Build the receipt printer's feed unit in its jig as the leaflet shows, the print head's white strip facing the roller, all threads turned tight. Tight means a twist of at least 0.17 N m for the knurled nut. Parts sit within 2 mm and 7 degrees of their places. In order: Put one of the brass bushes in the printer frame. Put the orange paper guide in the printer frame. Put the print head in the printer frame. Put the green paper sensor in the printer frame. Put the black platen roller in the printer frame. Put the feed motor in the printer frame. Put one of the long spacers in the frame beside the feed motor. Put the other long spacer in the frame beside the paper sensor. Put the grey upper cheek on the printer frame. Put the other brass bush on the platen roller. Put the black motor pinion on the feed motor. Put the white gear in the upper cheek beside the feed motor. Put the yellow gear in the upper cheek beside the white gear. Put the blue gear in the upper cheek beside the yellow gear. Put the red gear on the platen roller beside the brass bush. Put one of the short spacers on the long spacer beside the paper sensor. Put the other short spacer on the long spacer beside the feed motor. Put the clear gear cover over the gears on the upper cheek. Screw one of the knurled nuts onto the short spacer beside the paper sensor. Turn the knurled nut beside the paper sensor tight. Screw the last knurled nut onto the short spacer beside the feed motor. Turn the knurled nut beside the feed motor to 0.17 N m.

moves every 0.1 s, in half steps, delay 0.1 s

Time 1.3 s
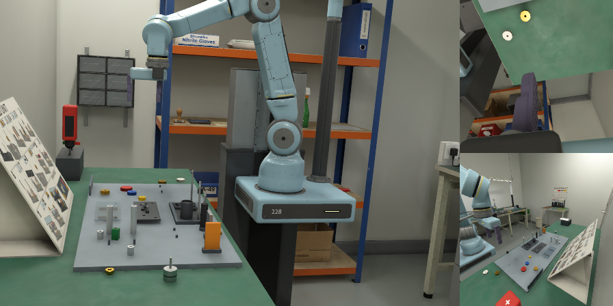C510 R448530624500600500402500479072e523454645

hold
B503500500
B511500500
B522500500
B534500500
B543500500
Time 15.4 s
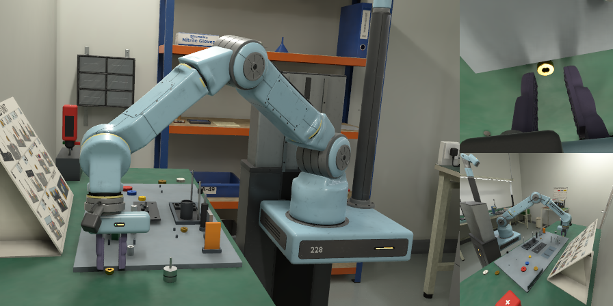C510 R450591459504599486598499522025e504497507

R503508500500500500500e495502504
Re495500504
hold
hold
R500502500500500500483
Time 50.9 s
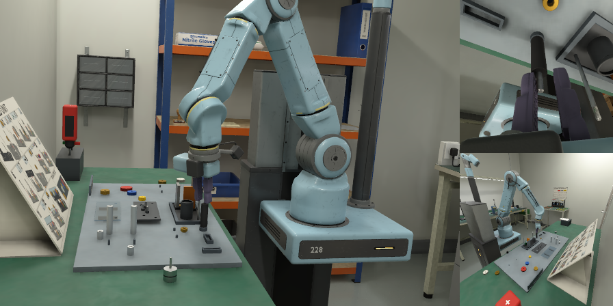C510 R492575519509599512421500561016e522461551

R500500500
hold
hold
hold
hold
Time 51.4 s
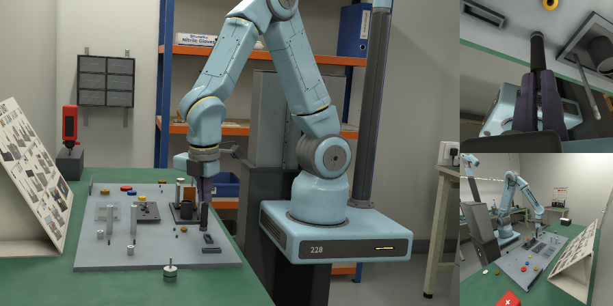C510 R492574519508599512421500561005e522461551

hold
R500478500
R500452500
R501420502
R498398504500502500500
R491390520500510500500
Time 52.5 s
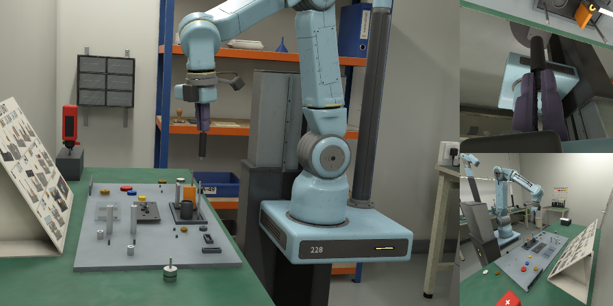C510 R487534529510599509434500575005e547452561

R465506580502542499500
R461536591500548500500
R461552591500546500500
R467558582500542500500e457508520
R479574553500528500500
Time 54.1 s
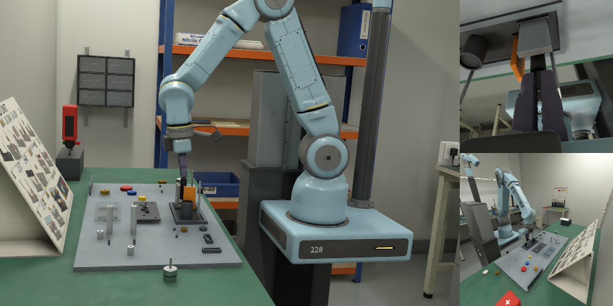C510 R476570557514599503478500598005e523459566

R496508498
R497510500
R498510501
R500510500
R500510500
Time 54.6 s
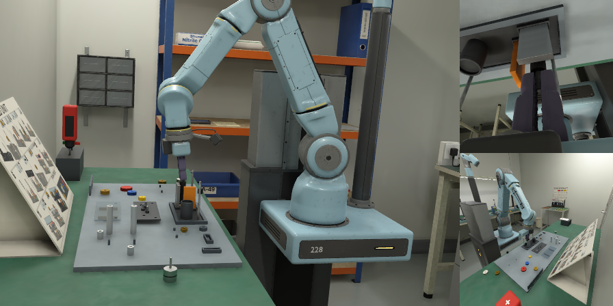C510 R476572557514599503478500598005e521459566

R500508500
R500510500
hold
hold
R500502500
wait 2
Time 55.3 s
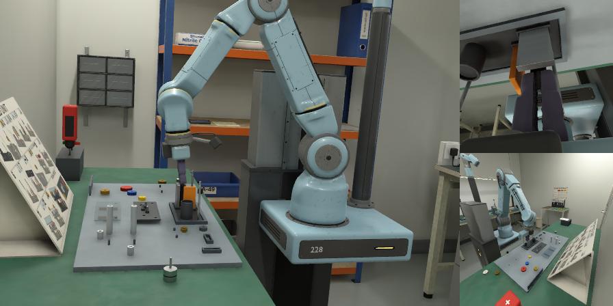C510 R476574557514599503478500598005e519460566

R500502500500500500510
R500502500500500500507
hold
hold
hold
R499496498
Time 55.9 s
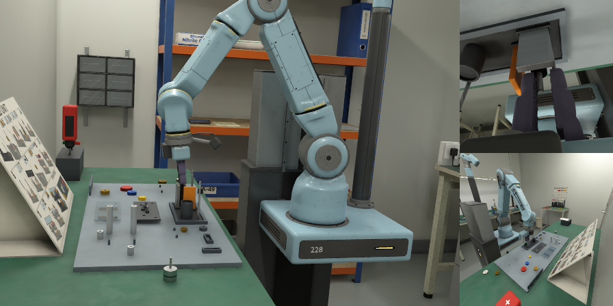C510 R476574557514599503478500598013e519460566

R500484497
R502462499
R500442497
R500428490500496500500
R502434467498484501520
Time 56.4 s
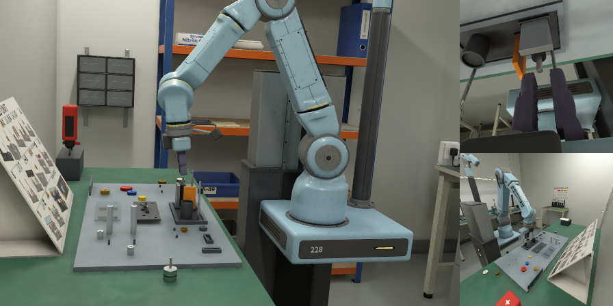C510 R476567557514599503479500598013e525458566

R507456430498466501500
R508484397500452503500e502500480
R507506380498446504500
R509520379495444504500
R509524376495442504500
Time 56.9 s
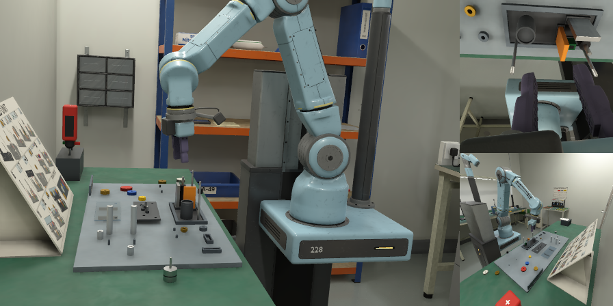C510 R477557536510599506448500585033e530456561

R509522373495442504500
R509522376495444504500
R508524374495442504500
R509524373494442502500e455536446
R511522375494444502500e456540443
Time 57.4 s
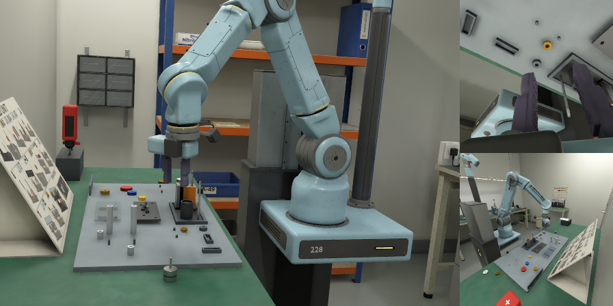C510 R479564502503600506411500546033e520462548

R509522376494444502500e459544438
R511522375494442502500
R509524381494446499500
R507532398494454499500
R504550432497470500500
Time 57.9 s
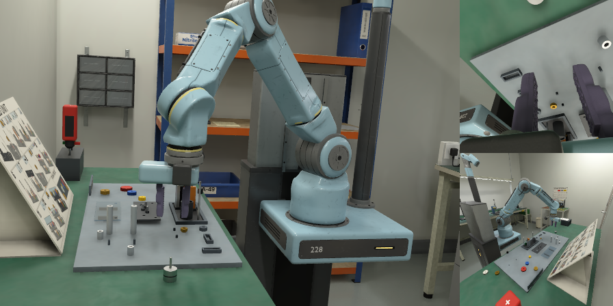C510 R482570469500600502400500494033e509475531

R500562466498484501500
R498562488
R499548498
R500522503
hold
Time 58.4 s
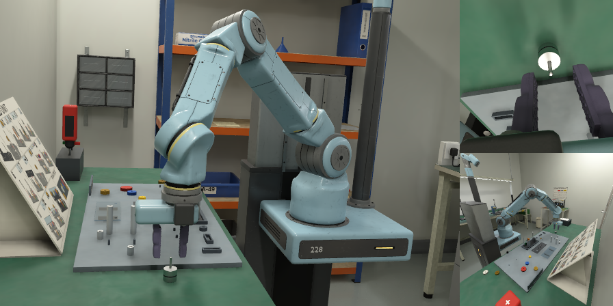C510 R482584459500600501402500478033e504485521

hold
hold
R499520498
R499536498
R499534498
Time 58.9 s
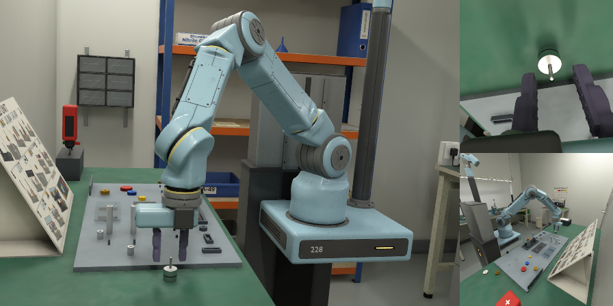C510 R482586459499600501402500479033e503486520

R500520500
R498514501
R497510500
hold
hold
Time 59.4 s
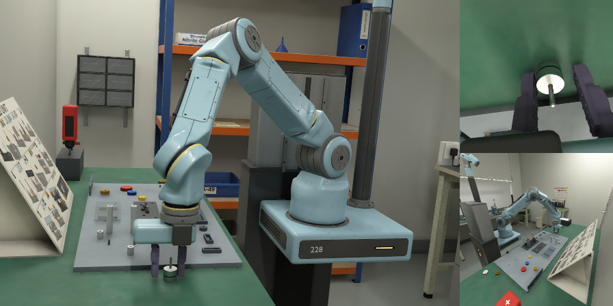C510 R482592459500600501402500479033e502489518

R500500500500500500481
Re494504505
hold
hold
hold
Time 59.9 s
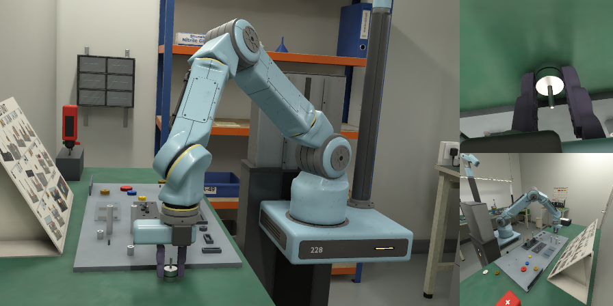C510 R482592459500600501402500479023e501489519

hold
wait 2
R500476500
R500448500
R499424506
R500414518
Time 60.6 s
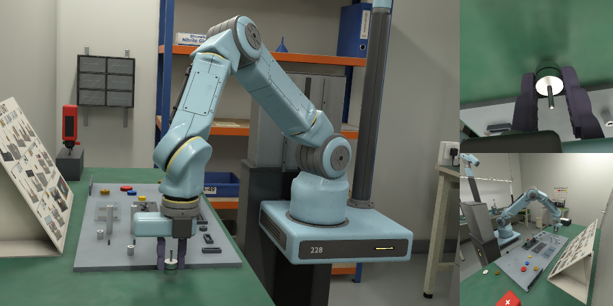C510 R482587459499600501402500479023e502487520

R501424551
R502440587
R501452608
R500458617e530444590
R500460617
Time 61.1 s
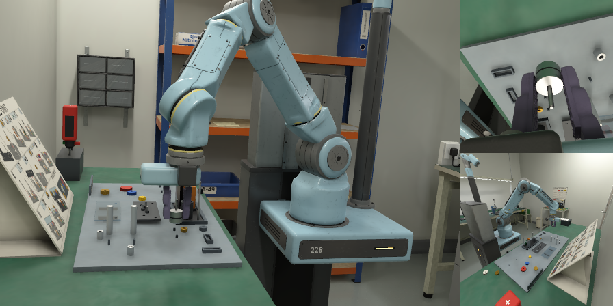C510 R482569475499600501402500479022e510472537

R499460618
R501460618
R501460618
R500460617
R500462619
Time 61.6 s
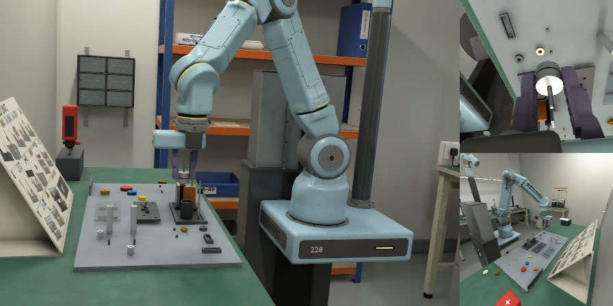C510 R482558507500600501402500479023e525458558

R500468617
R501482605
R500518575
R498558545
R497590521e433520513
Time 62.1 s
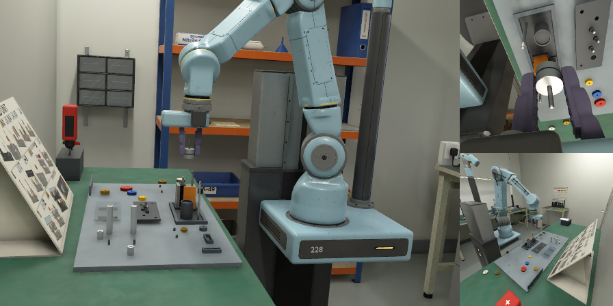C510 R483553535500600500402500479023e540453567

R499602506
R500586500
R502560499
R502530499
hold
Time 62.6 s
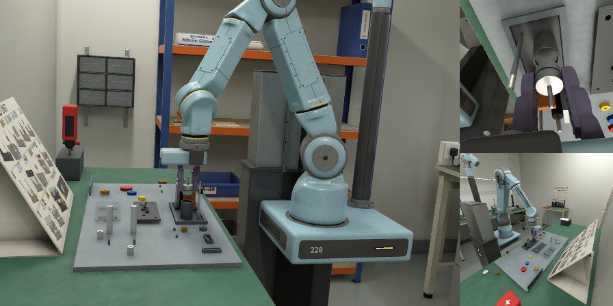C510 R483575538500600501402501479022e522459567

hold
hold
R500504500
R500510500
R500512500
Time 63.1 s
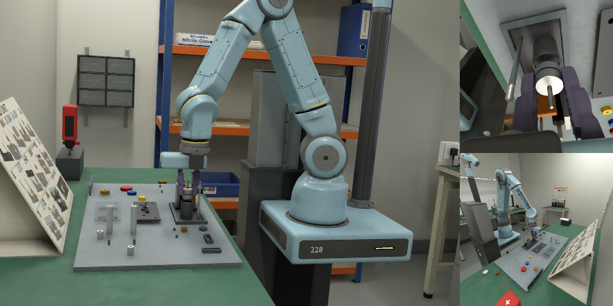C510 R483576537500600501402500479023e521459567

R500510500
R500510500
R500508500
R500506500
R500504500
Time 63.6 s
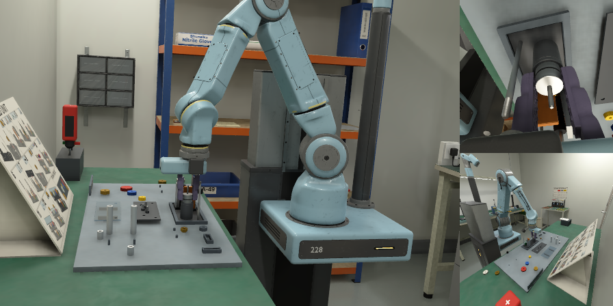C510 R483579538500600501402500479022e519461566

hold
hold
R500500500
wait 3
R500500500500500500510
R500500500500500500505
hold
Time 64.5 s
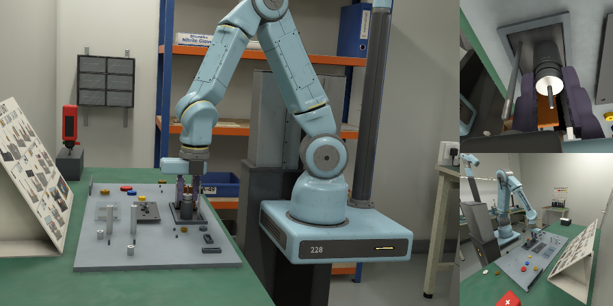C510 R483579538500600501402500479025e519461566

hold
hold
R500498500
R500488500
R500468500
R500444500
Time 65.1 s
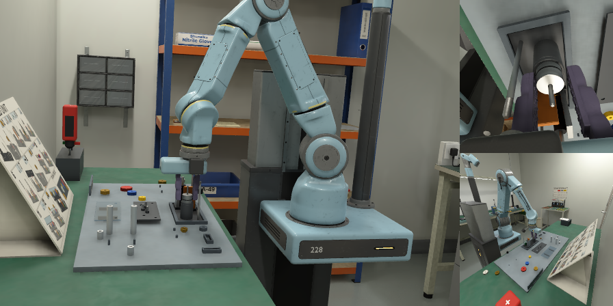C510 R483578538500600501402500479028e520460566

R500422500
R496420495500498500500
R486444483500494500500
R466478466500488497494
R443504441500480497500
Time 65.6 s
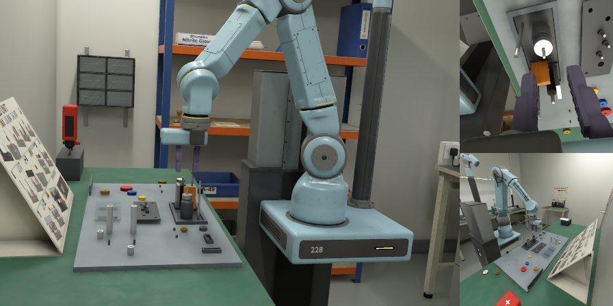C510 R482561536499600501403499477028e533455568

R428520425500474500500
R423526416500472500500
R425528419500472500500e406554471
R432532427498474501500
R444536442498480501500
